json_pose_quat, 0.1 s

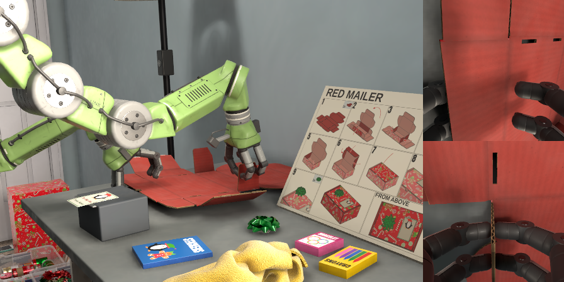R 674 -81 804, 21 10 -97, 0 99 10, 0, tips 19 -7 130, 18 7 130, -18 6 130, -18 -8 130. L 474 85 785, 58 -1 -82, 82 -2 58, 40, tips 19 28 130, 18 -28 131, -18 -28 131, -18 28 131. Base. Camera -95 -1250 1169, 49 85 -19, 86 -50 -5
{"right": {"position": [0.674, -0.081, 0.804], "rotation": [0.104, 0.004, 0.993, 0.051], "gripper": 0.000, "thumb": [0.019, -0.007, 0.130], "index": [0.018, 0.007, 0.130], "middle": [-0.018, 0.006, 0.130], "ring": [-0.018, -0.008, 0.130]}, "left": {"position": [0.474, 0.085, 0.785], "rotation": [0.217, 0.682, 0.665, 0.211], "gripper": 0.040, "thumb": [0.019, 0.028, 0.130], "index": [0.018, -0.028, 0.131], "middle": [-0.018, -0.028, 0.131], "ring": [-0.018, 0.028, 0.131]}, "base": [0.000, 0.000, 0.000]}

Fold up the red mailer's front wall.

{"right": {"position": [0.674, -0.081, 0.805], "rotation": [0.107, 0.005, 0.993, 0.051], "gripper": 0.001, "thumb": [0.019, -0.009, 0.130], "index": [0.018, 0.009, 0.130], "middle": [-0.018, 0.008, 0.130], "ring": [-0.018, -0.010, 0.130]}, "left": {"position": [0.473, 0.085, 0.785], "gripper": 0.039, "thumb": [0.019, 0.027, 0.131], "middle": [-0.018, -0.027, 0.131]}, "base": [0.000, 0.000, 0.001]}
